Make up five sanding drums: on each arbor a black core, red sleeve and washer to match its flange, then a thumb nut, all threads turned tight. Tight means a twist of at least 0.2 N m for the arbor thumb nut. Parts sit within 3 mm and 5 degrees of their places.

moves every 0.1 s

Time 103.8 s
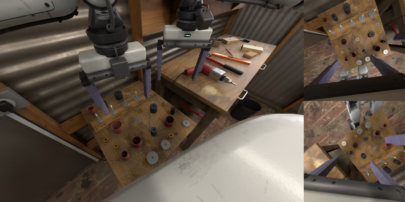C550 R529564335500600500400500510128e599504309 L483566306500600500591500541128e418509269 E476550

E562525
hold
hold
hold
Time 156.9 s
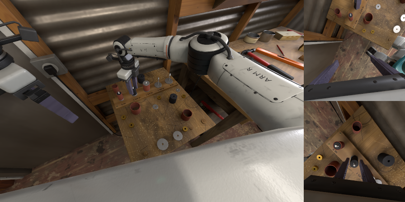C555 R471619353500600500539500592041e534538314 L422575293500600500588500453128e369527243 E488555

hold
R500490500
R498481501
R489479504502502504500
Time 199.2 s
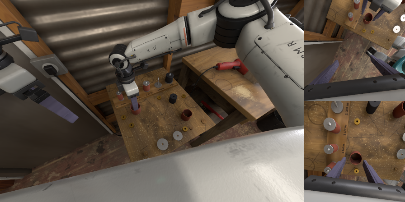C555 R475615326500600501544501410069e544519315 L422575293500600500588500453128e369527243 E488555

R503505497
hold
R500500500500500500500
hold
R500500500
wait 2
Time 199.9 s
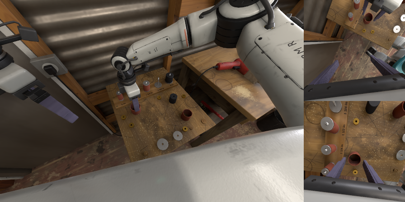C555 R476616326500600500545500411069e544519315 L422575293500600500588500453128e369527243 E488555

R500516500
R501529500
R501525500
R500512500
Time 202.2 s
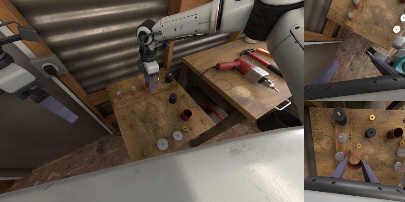C555 R497604349500600500533500406054e560516316 L422575293500600500588500453128e369527243 E488555

R536489538500506500500
R536490538500505500500
R536490538500505499500
R535489538500506499500
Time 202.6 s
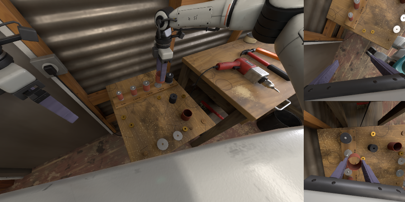C555 R511600363500600499527500404054e567517316 L422575293500600500588500453128e369527243 E488555

R535489538501505500500
R533494536501504500500
R530500532501504499500
R520509523
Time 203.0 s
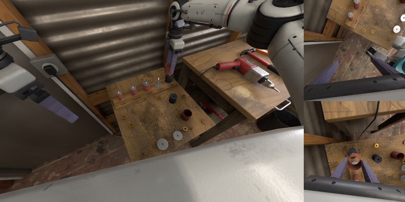C555 R527598380500600500519500402054e567521316 L422575293500600500588500453128e369527243 E488555

R510516513501501500500
R503516505501501500500
R501512502
R500507500
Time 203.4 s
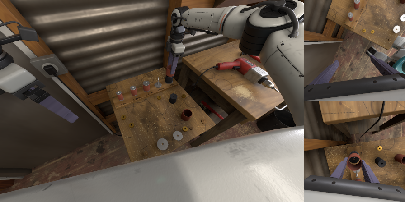C555 R529604382500600500518500402054e565525317 L422575293500600500588500453128e369526243 E488555

hold
hold
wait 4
R500501500
R500503500
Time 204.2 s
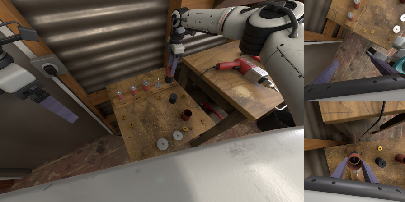C555 R529605382500600501518500402054e565525317 L422575293500600500588500453128e369527243 E488555

R500505500499496500500
R500505500499488500500
R499505500500483500500
R500506500500481500500
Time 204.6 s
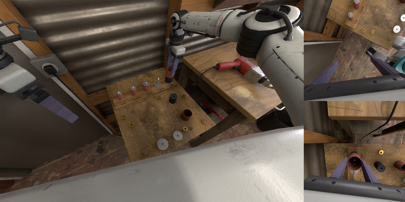C555 R529606382500600500536500407054e565527317 L422575293500600500588500453128e369527243 E488555

R500505500500485500500
R500505500500493500500
hold
hold
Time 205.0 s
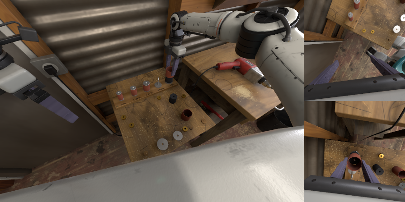C555 R528607382500600500545500411054e564528318 L422575293500600500588500453128e369527243 E488555

R501503500500504500500
R501503500500512500500
R500503500500518500500
R500502500500519500500
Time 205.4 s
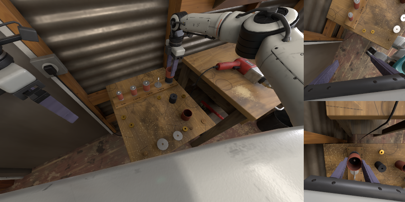C555 R529608382500600500528500404054e564528317 L422575293500600500588500453128e369527243 E488555

R500500500500519500500
R500500500500519500500
R500500500500515500500
hold
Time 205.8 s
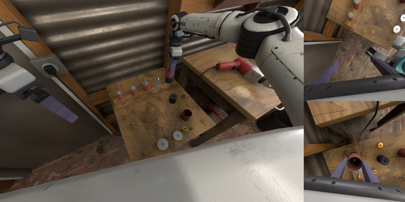C555 R529608382500600500505500400054e564528317 L422575293500600500588500453128e369526243 E488555

hold
R500500500500500500500
hold
R501505500500496500500
R501514500500489500500
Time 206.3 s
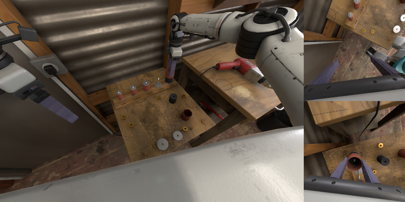C555 R529609382500600500509500400055e564528318 L422575293500600500588500453128e369527243 E488555

R500522500500483500500
R500527500500481500500
R500523500501481500500
R500514500501481500500
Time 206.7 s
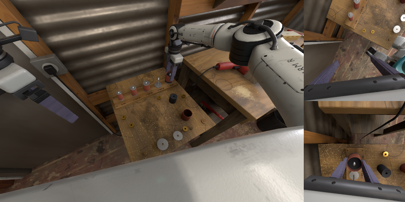C555 R529618382500600500536499407054e563533318 L422575293500600500588500453128e369526243 E488555

R500506501501486500511
R500502500500493500500
hold
hold
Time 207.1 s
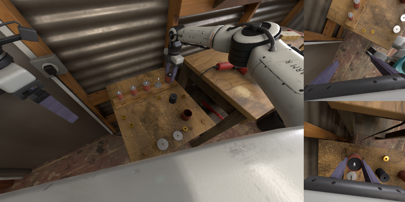C555 R529619382501600500545499411055e563534318 L422575293500600500588500453128e369526243 E488555

hold
hold
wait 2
R500489500e501490499
R499478499
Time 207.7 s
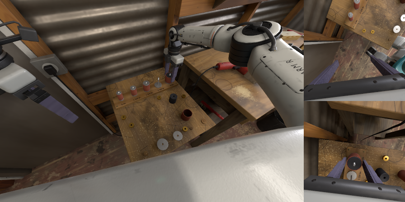C555 R529618382500600500545500411065e563533318 L422576293500600500588500453128e369527243 E488555

R498473494500497501500
R498475486500494501500
R496480474500491501500
R494488462499489501500
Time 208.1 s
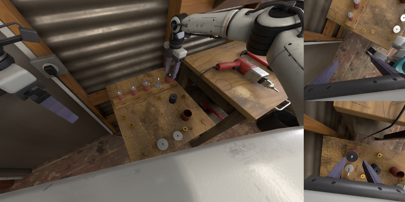C555 R528608378500600500550501413065e571524316 L422576293500600500588500453128e369527243 E488555

R493496454498486501500
R492502450498484502500
R491505450498483502500
R492505451497483501500
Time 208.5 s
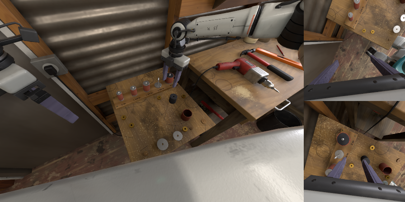C555 R524607355497600499570501429065e584519312 L422576293500600500588500453128e369527243 E488555

R492505453497483501500e511496495
R492504454497482501500e509495495
R493504454497482501500e508497496
R492504455497483501500
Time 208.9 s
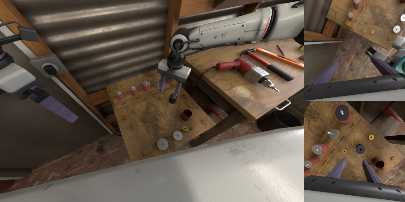C555 R521608337497600496585500447065e588517310 L422575293500600500588500453128e369526243 E488555

R492505455497483501500
R493505455497482501500
R493505454498482501500
R492504452497483501500
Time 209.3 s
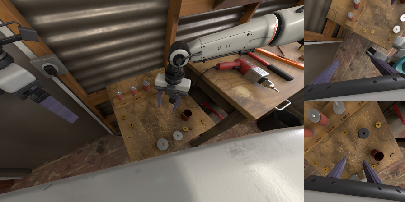C555 R517611315498600492597500474065e589517310 L422575293500600500588500453128e369527243 E488555

R492504451497483500500e490498504
R493505450497483500500e485497505
R493505449498485500500
R493505451498486500500
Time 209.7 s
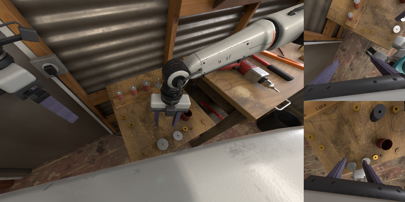C555 R514613293500599488600500499065e582517312 L422576293500600500588500453128e369527243 E488555

R493504459498489500500
R495504469498493500500
R497505481499496501500
R498506491499498501500
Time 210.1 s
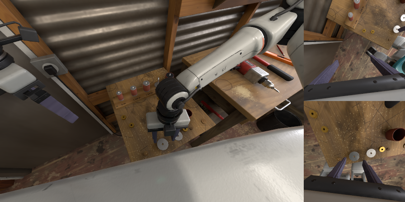C555 R512614280502599487599500511065e574518315 L423576293500600500588500453128e369527243 E488555

R500504496
R500501499
hold
hold
hold
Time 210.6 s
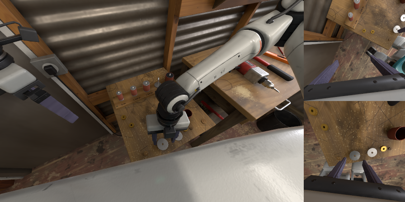C555 R512616278501599486599500512065e574519315 L422576293500600500588500453128e369527243 E488555

R500519500
R500537500e487520505
R500535500e489518505
R500522500e495513503
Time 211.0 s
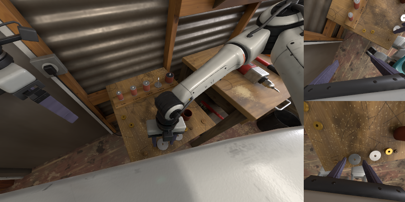C555 R512627278502599486599500512065e571525316 L422575293500600500588500453128e369526243 E488555

R500512500e497509501
R500506500
hold
R500500500
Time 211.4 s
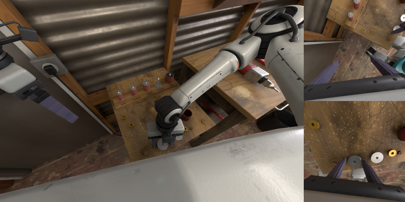C555 R512630278501599486599500512065e570527317 L422575293500600500588500453128e369527243 E488555

R501500500500500500476
hold
R500500500
hold
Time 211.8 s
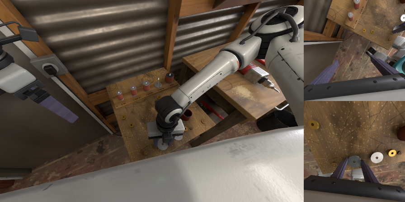C555 R512630278501599486599500512053e570527317 L422575293500600500588500453128e369527243 E488555

hold
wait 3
R501490506500502500500
R502480514500504500500
R505480528500508500500
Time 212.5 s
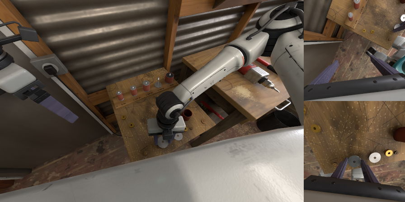C555 R512626281501599486600500509053e573524316 L423575293500600500588500453128e369527243 E488555

R507486541500513500500
R508489548500516500500
R508490550500518499500
R507491550501518499500e515495494
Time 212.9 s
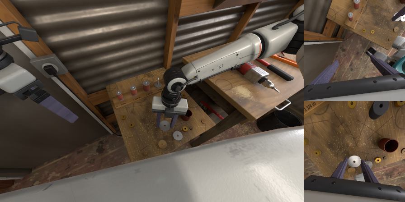C555 R515621301498599486599500486053e585522312 L422575293500600500588500453128e369527243 E488555

R507492548501518500500e511496495
R507492546501519500500e509498496
R507492544500519500500e507499497
R507492543500518500500
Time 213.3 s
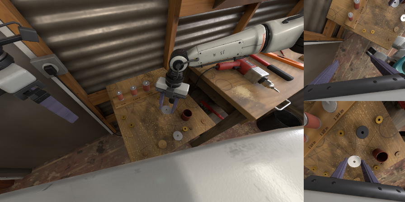C555 R519617321494599487591500459053e589521311 L422576293500600500588500453128e369527243 E488555

R507492543501518500500
R507492543501519499500
R507492544501519499500
R507492545501518500500
